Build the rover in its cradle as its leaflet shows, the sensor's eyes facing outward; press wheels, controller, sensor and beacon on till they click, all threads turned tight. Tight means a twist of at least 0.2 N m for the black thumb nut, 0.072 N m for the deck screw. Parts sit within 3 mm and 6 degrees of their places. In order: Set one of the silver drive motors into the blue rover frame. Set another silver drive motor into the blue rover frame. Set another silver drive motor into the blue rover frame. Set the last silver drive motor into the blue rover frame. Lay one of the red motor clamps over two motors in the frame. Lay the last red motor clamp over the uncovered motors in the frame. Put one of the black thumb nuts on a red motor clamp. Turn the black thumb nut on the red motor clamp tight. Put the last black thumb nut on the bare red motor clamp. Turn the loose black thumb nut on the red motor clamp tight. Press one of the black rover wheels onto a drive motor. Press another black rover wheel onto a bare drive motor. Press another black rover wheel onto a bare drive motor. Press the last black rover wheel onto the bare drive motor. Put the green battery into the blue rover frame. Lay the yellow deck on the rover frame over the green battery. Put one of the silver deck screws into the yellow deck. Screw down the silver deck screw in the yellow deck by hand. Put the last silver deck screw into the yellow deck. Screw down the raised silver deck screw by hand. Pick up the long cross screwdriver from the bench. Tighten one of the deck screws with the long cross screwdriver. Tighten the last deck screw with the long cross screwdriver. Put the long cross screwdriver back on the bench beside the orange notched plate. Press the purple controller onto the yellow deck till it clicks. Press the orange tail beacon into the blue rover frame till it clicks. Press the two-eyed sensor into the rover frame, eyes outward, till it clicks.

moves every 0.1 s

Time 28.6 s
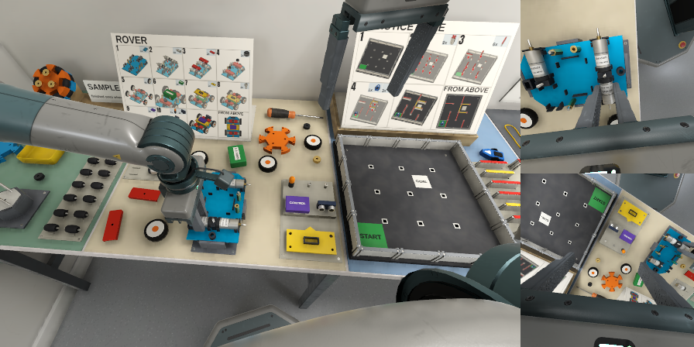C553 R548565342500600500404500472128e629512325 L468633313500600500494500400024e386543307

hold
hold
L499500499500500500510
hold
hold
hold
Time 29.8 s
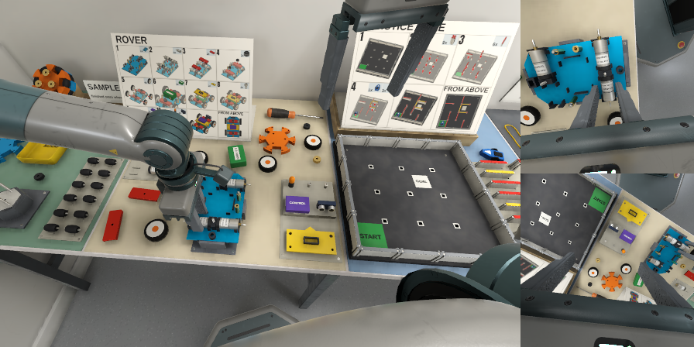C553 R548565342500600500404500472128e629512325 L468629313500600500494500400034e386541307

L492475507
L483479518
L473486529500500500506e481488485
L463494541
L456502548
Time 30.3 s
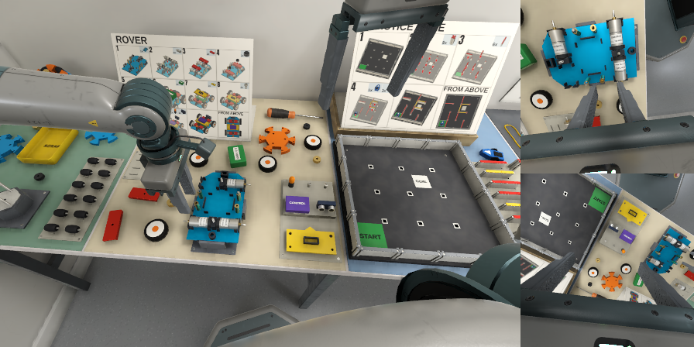C553 R547565342500600500404500472128e629512325 L459623323500600500494500400040e380536302

L452508552
L451512553
L451514554
L451514554e492511494
L453514552e496509497
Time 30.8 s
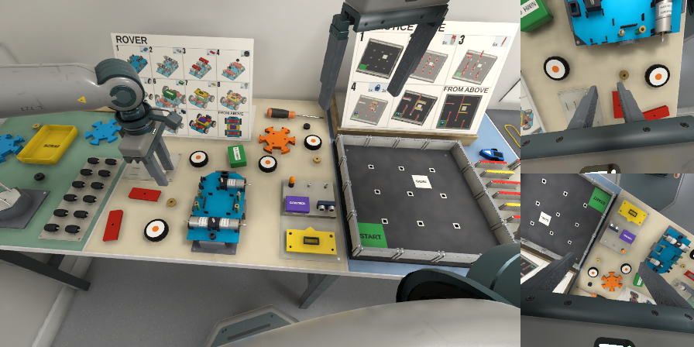C553 R548565342500600500404500472128e629512325 L439628345500600499494499400040e373540296

L457513547
L466510537
L476507526
L487503515
hold
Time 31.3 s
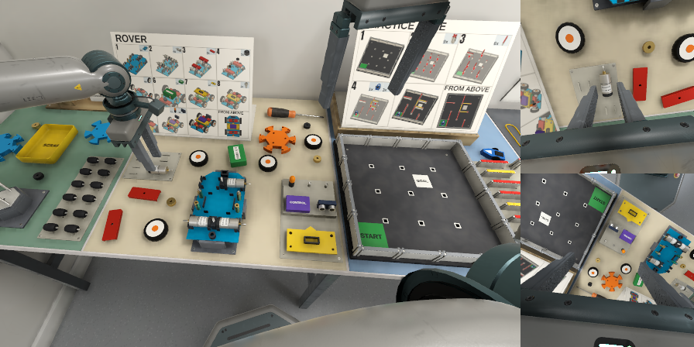C553 R548564342500600500404500472128e629512325 L428631358500600499494499400040e373542296

hold
hold
hold
L499502499
L499506499
L499513499
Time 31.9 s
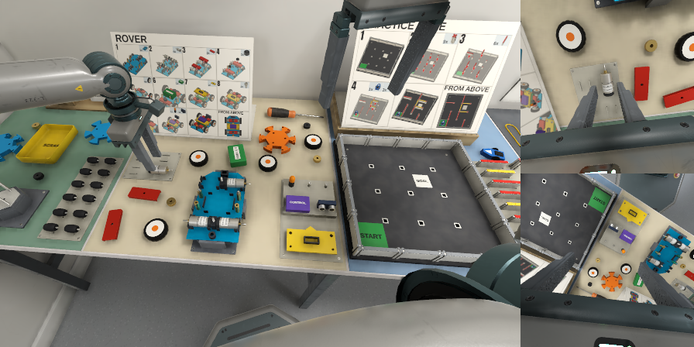C553 R548564342500600500404500472128e629512325 L427632358500600500494500400040e373543296

L499518498
L500521498501500499500
L500520499
L500515499
L499511499
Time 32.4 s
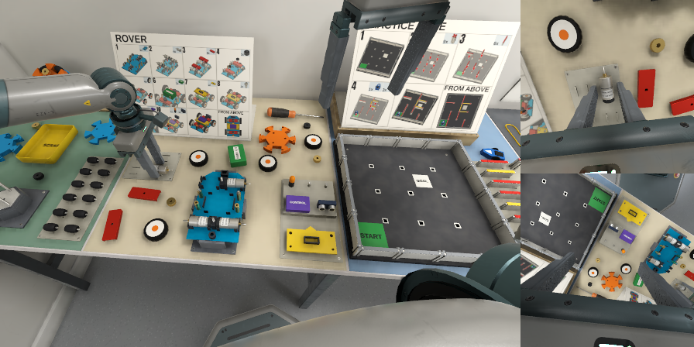C553 R548564342500600500404500472128e629512325 L427640358500600500494500400040e373548296

hold
hold
L500500499
L500499499500500500460
hold
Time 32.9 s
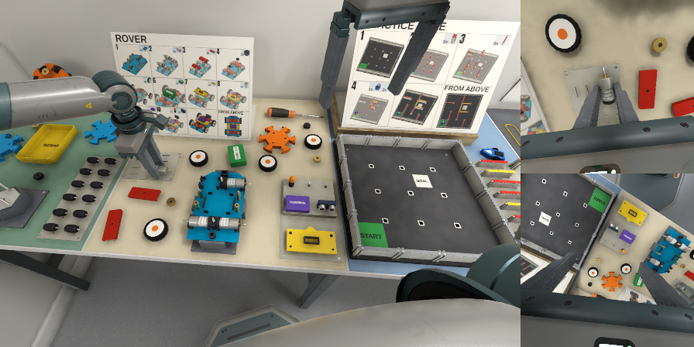C553 R548564342500600500404500472128e629512325 L427641358500600501494501400024e373549296

L500499499
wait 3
L500497499
L500494499
L500489499
L500484499
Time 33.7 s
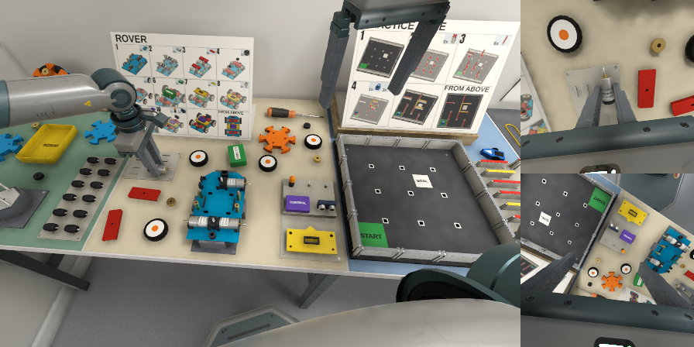C553 R548564342500600500404500472128e629512325 L427639358500600501494501400024e373548296

L501479498500497500500
L504477497500491500500
L510478494500478500500
L516481492500464500500e506488505
L523484490500451500500e509487507
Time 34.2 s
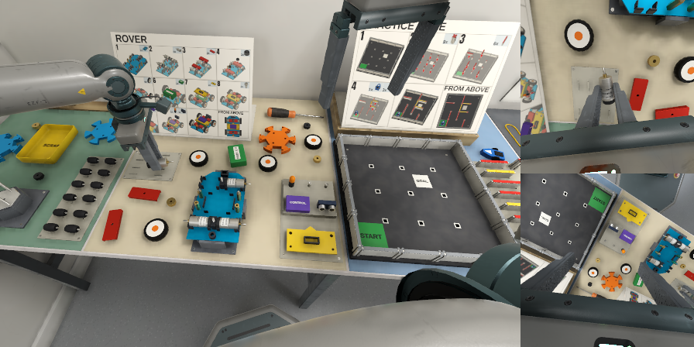C553 R548565342500600500404500472128e629512325 L431631357500600501520501402024e373544296

L527487488499442500500
L529490486499437499500
L530489486500435499500
L530490486500435500500
L530490486500435500500
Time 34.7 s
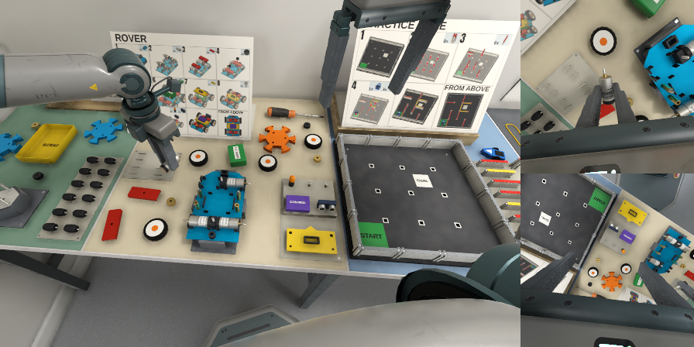C553 R548564342500600500404500472128e629512325 L443627352500600501588500453024e377539300

L530491486499435500500
L530490487500434499500e517491512
L530490487500434499500
L530490487500434499500
L530491486500434500500
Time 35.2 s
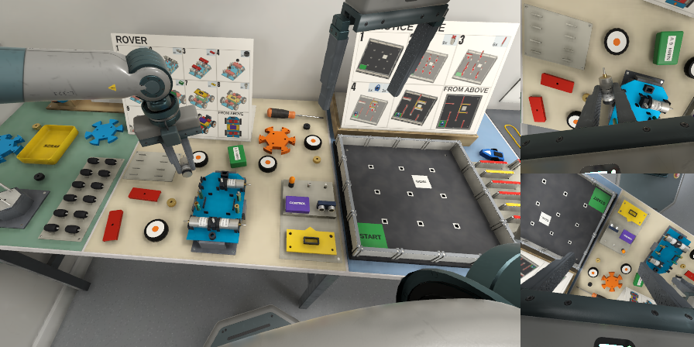C553 R548565342500600500404500472128e629512325 L455624347500600501591499542024e383537304

L530491486500434500500
L529491486500435500500e519491511
L529493486500437499500e520491511
L525498488499444499500
L520505490499456499500
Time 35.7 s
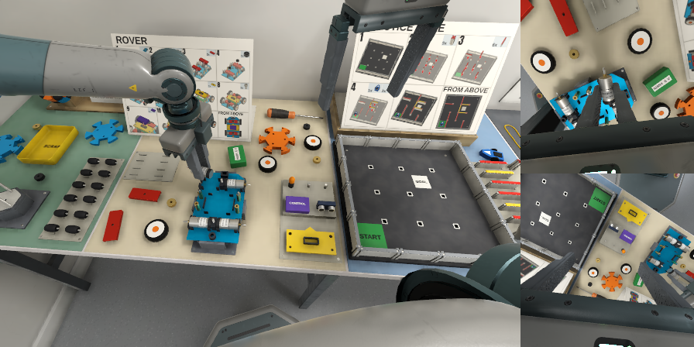C553 R547565342500600500404500472128e629513325 L467622342500600501527499596024e391533309

L513511493499470500500
L507513496500484500500
L502510498
L500506499
hold
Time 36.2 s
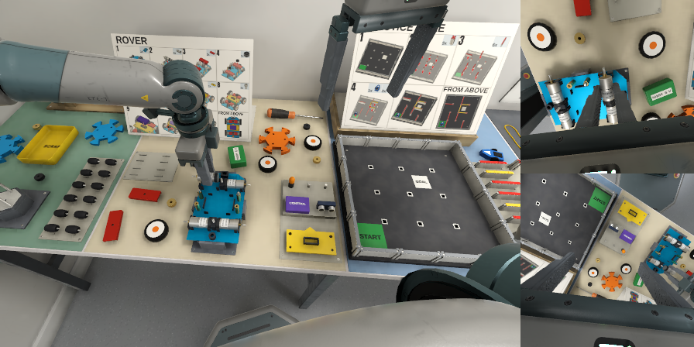C553 R547565342500600500404500472128e629512325 L469627341500600500508500600024e394536310

hold
hold
L500499499500499500500
L500500499
L500502499
L500504499500499500500
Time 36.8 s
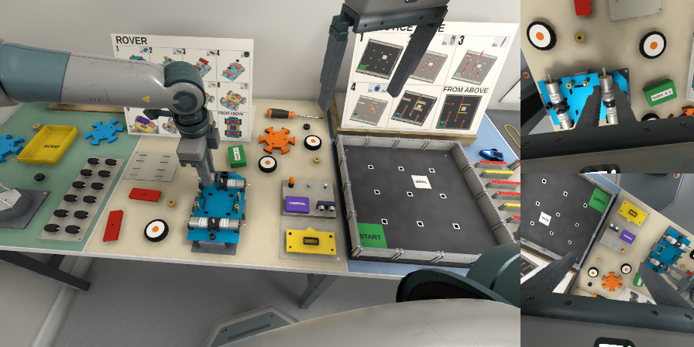C553 R547565342500600500404500472128e629513325 L470628342500600500507500600024e394536311

L500507499
L500510499
L500511499
L500512499
L500509499
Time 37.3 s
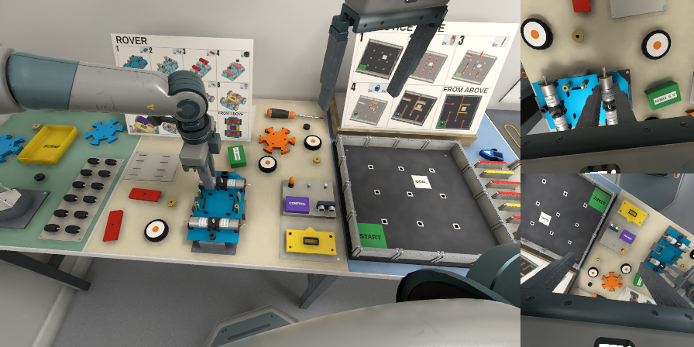C553 R547565342500600500404500472128e629513325 L470632342500600500506500600024e394539311

L499507499
hold
L499501499
hold
hold
L499500499500500500510
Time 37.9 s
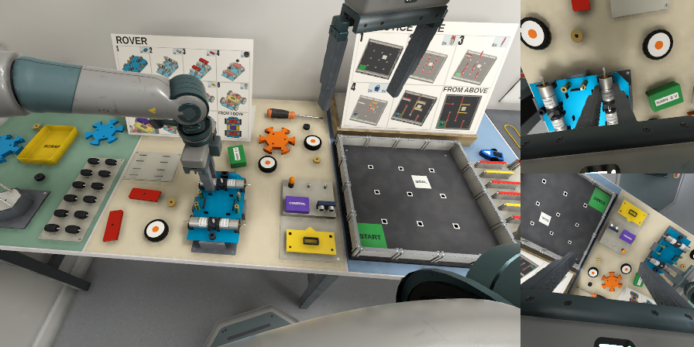C553 R547565342500600500404500472128e629513325 L470633342500600500506500600026e395540312

hold
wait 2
L500498499
L500495499
L500489499
L499483499
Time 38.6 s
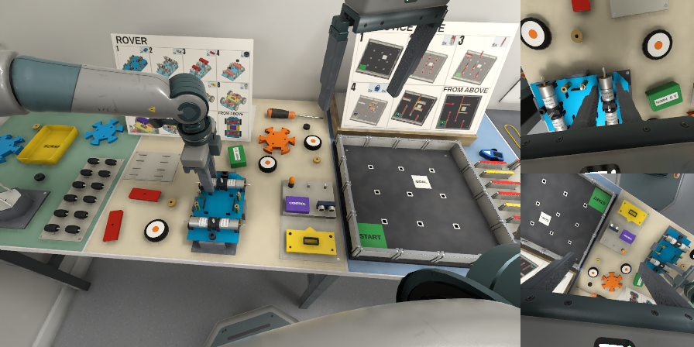C553 R547565342500600500404500472128e629513325 L470632342500600500506500600034e395540311

L496478497501502500500
L491475495501505500500
L479478490500513500500
L463485483500523500500e467488478
L447496476500532500515
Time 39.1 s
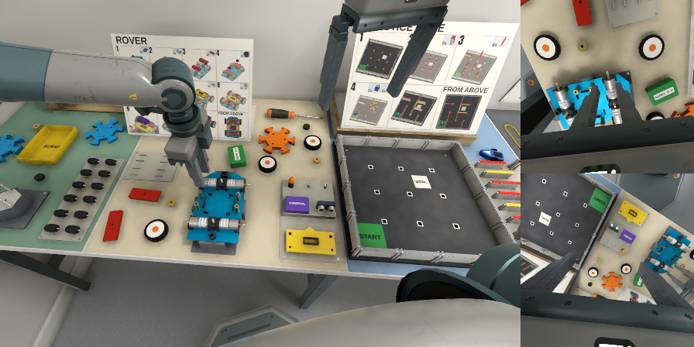C553 R547565342500600500404500472128e629512325 L464624339500600501518499598034e388534307

L436504472500539500500
L430510469499543500500
L428514468499545500500
L428515467500546501500e444509444
L428515467500547501500e448507441
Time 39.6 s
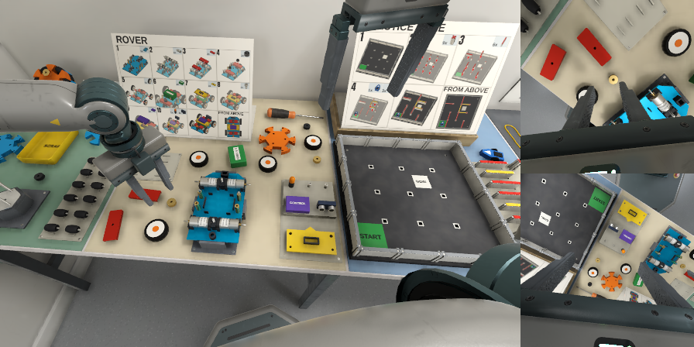C553 R548565342500600500404500472128e630512325 L437628328501600500570499572049e366536288

L430514468500545501500e455506441
L433514470500543500500e460507440
L443512474500536500500
L457509480500528501500
L473505487500518501500
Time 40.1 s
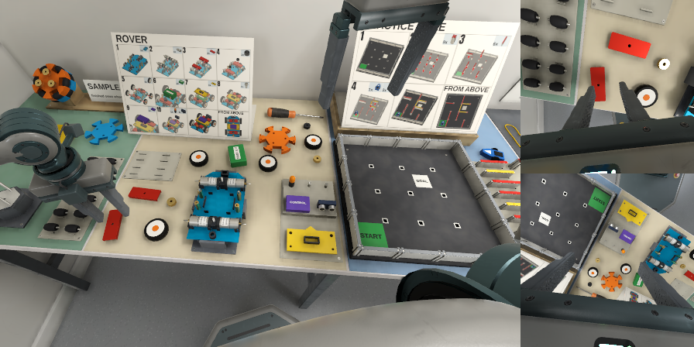C553 R548564342500600500404500472128e630512325 L412633316501600501597499524049e350538265

hold
hold
hold
hold
hold
L500502499
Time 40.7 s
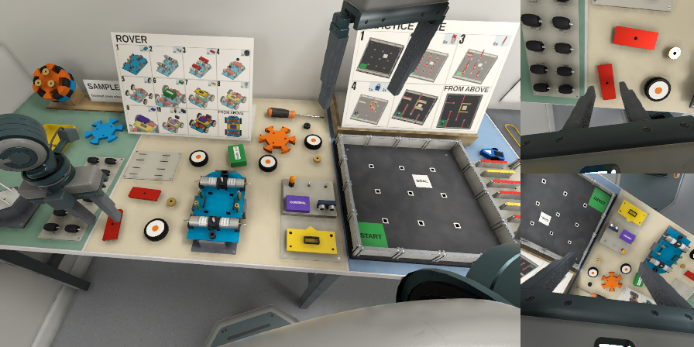C553 R548564342500600500404500472128e629512325 L409633315500600500599500516049e348539262

L500506500
L500512500499501500500
L500517501
L500520500
L500520500
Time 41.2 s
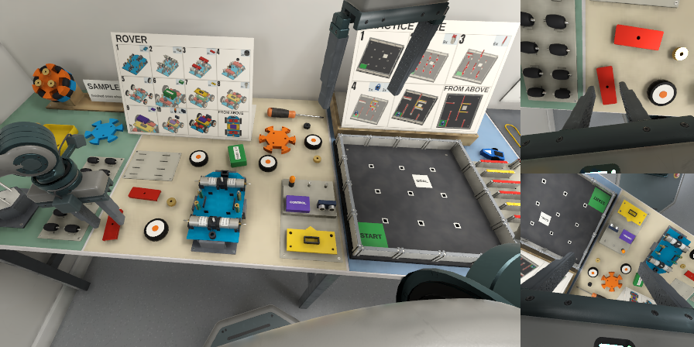C553 R548564342500600500404500472128e629512325 L409639315500600499599500515049e349541263

L500516499
L500511499
L500506499
hold
hold
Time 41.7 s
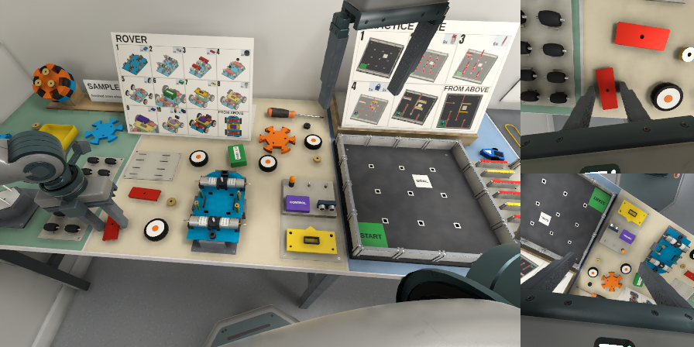C553 R548564342500600500404500472128e629512325 L409643315500600499599500515049e349544264

hold
L500499499500500500460
L500499499500500500460
L500499499500500500460
L500499499500500500490
L501499499501500500490
L501499499501500500490
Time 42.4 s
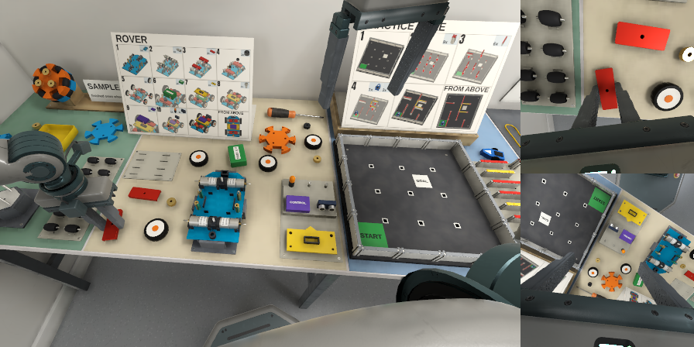C553 R548564342500600500404500472128e629512325 L409643315500600499599500515031e349544264

hold
hold
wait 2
L500497500
L500493500
L500486500e501489501
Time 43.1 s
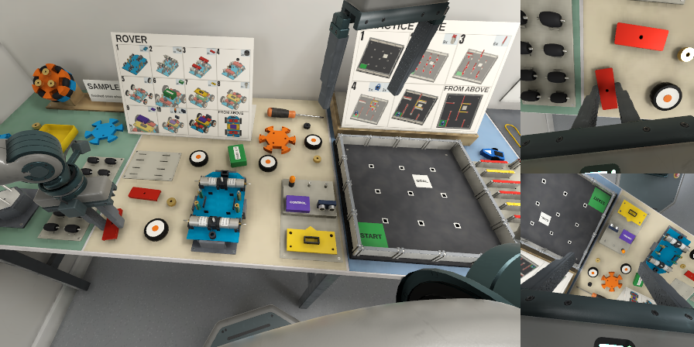C553 R548564342500600500404500472128e630512325 L409642315500600500599500515031e349544264

L502479499500502500500e501485501
L511472498500508500500e504482506
L523468498499517500500e507482513
L541469497499531500500e517483528
L557472496500543500500e525483540
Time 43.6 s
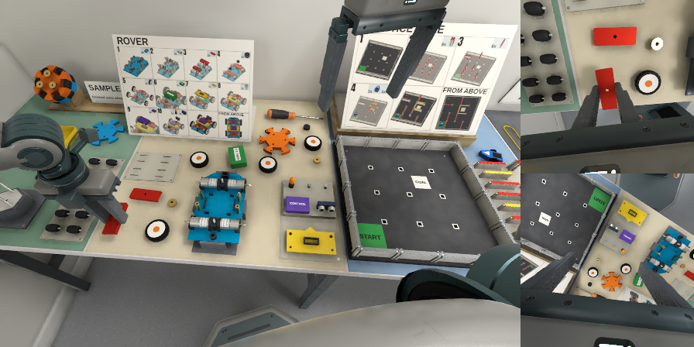C553 R548566342500600500404500472128e630513326 L417633315500600500600500493031e351539267

L568475496500552500500e535483551
L574477495500556500500e542483556
L577479495499558500500e548484559
L578481494499559499500e555485558
L579485494499560499500e560488557
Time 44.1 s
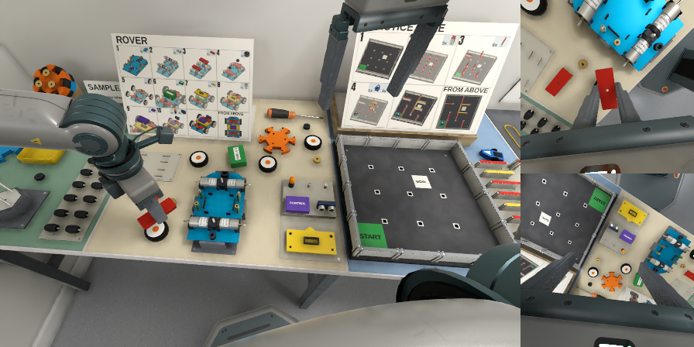C553 R548565342500600500404500472128e629512325 L447624314499600500564500423031e368531289

L577489494500559499500e564492553
L572495494500555499500e561498547
L564500495500549499500e556501539
L547503496500536499500e543506528
L530503496500524499500e527506517
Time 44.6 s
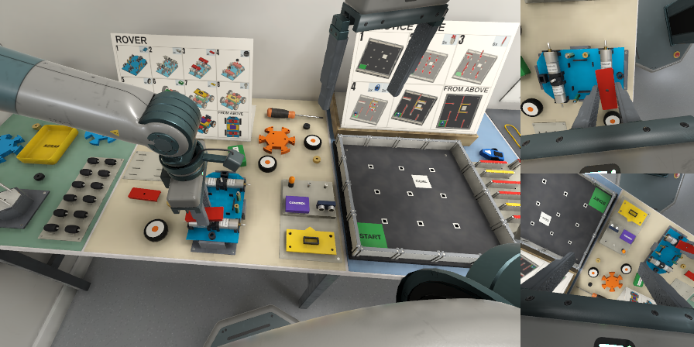C553 R547565342500600500404500472128e629512325 L473622312499600500501500400031e392529308

L515502497500512499500e512504508
L506501498
hold
hold
hold
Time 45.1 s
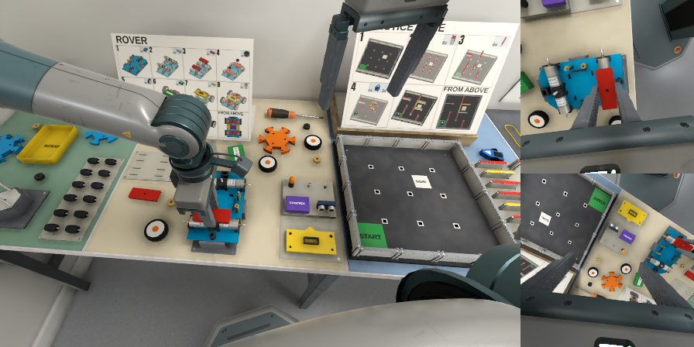C553 R547565342500600500404500472128e629512325 L476623312500600500494500400031e395530311

hold
L499500499
L499502499501501500500
L499505499
L499508499
L499511499
